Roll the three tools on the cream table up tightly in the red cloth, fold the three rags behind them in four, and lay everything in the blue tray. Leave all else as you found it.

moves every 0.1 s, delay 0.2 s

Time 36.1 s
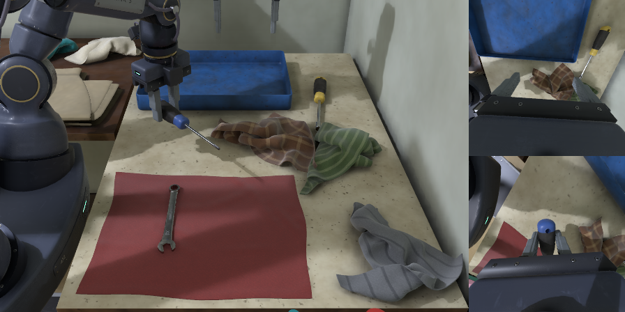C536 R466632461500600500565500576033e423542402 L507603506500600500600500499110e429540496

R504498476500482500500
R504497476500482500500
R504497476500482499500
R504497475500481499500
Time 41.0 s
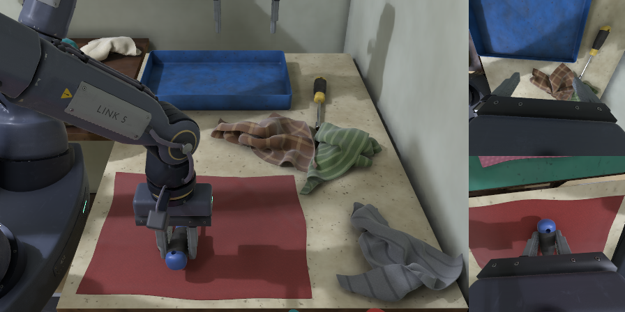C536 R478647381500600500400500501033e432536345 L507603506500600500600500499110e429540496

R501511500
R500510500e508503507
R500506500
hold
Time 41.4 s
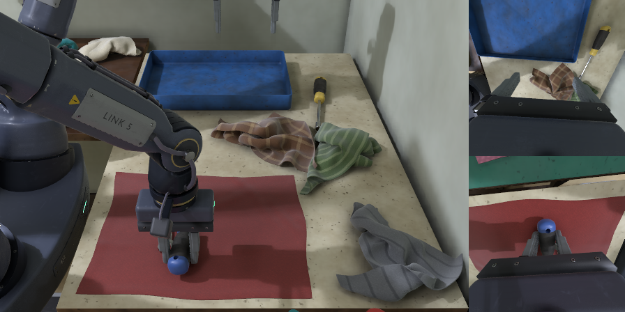C536 R479651381500600500400500500033e435537347 L507603505500600500600500499110e429540496

hold
hold
R499499500500500500514
R499499500500500500511
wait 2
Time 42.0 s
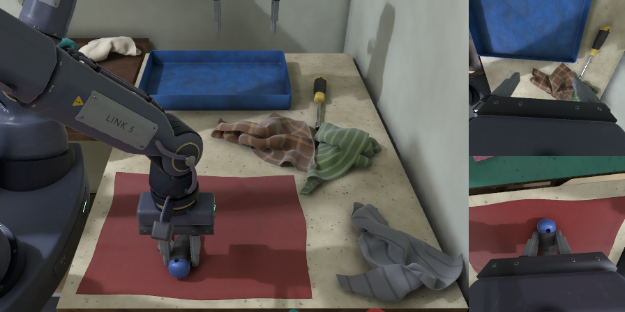C536 R479652382500600500400500500033e436537347 L507603506500600500600500499110e429540496

hold
hold
hold
hold
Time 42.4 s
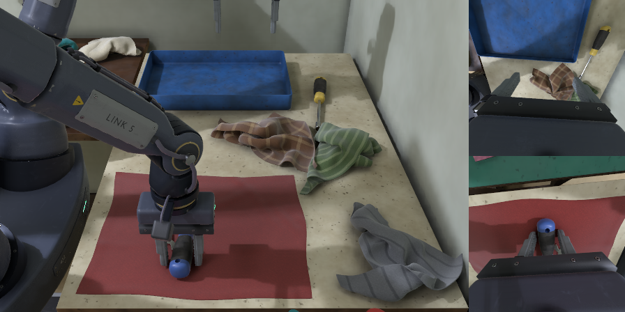C536 R479652382500600500400500500044e435537347 L507603506500600500600500499110e429540496

R499497499 L501501500501500500460
R499494499 L505503502501501499460
R499489500 L510506504502502499460
R499484500 L514508506504502498500
R499479500 L519511508505503498460
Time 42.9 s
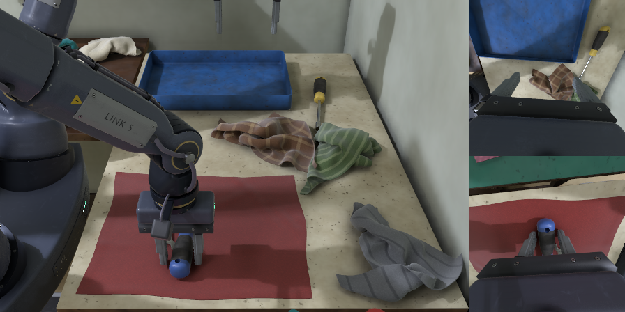C536 R479650381500600500400500500044e434537347 L509604506501600501600499498110e431541497

R498478499 L522513509506503497462
R496479499 L524515510506503497500
R493482500 L524516509505503497500
R486488501 L525517509505503498500
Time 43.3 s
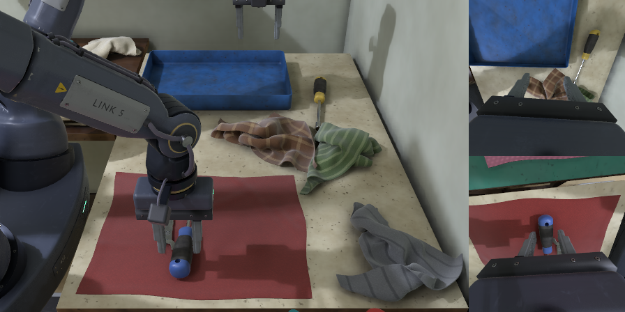C536 R479642381500600500400500500044e428534344 L517609510504600508600497494056e438545496

R480493501 L528519509505503498500
R475498500 L529520509504502498500
R472500501 L530522509503502497500
R471502502 L529522509504502498500
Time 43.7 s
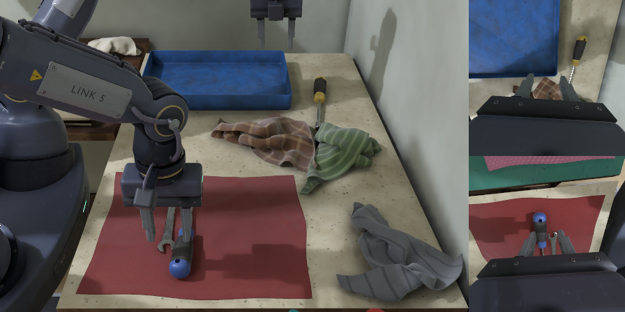C536 R473638382500600500400500500044e422532343 L528617513507599514599495489054e448553496

R470502502 L529522509504502498500
R470502501 L530522508504503498500
R470502501 L530522509504503498500
R474502501 L527520508503502498500
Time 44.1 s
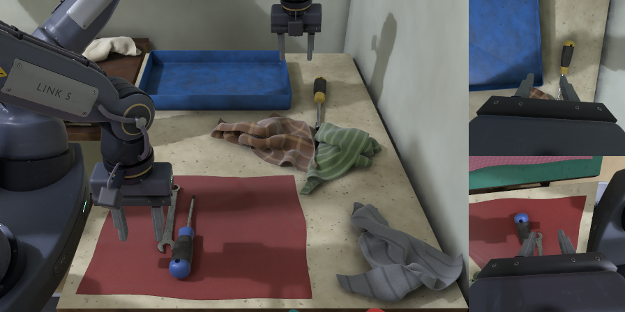C536 R461639383500600500400500500044e415531341 L541626517509598518599493486054e459564495

R477502501 L524517507502501498500
R483501501 L516511505502501498500
R488500501 L510507503
L504502501
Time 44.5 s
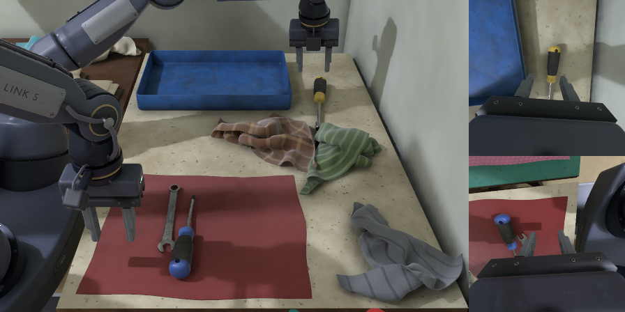C536 R450640383500600500400500500044e410530339 L552635521512597522598492483054e468577492

hold
R499500499
hold
hold
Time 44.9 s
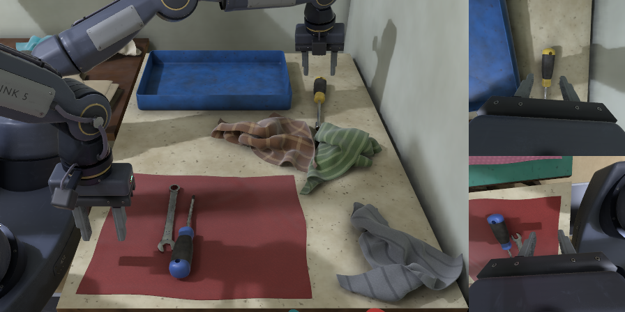C536 R449640384500600500400500500044e409530339 L554636521513597522598491483054e469579492

hold
L500500501501500500500
L500502504
L501505508503500499500
L501508512504499499500
L502510514504498499500
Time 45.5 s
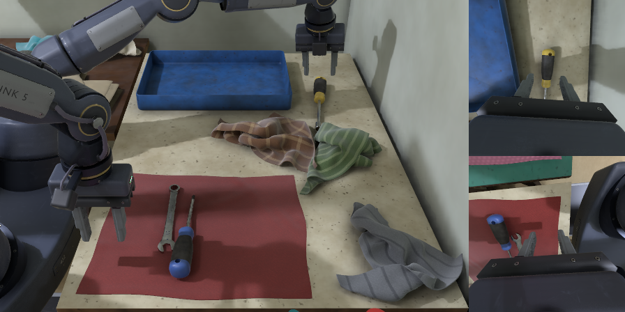C536 R449640384500600500400500500044e409530339 L554637522513596523598491483054e470580492

L503513515503498500500
L503513513502499499500
L502514509502500499500
L501513507
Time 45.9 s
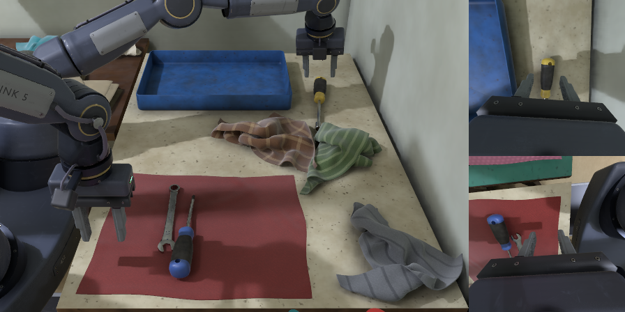C536 R449640384500600500400500500044e409530339 L556642528513595529598491484054e472586492

L501515505
L501514504
L500512503500500500500
L500507502
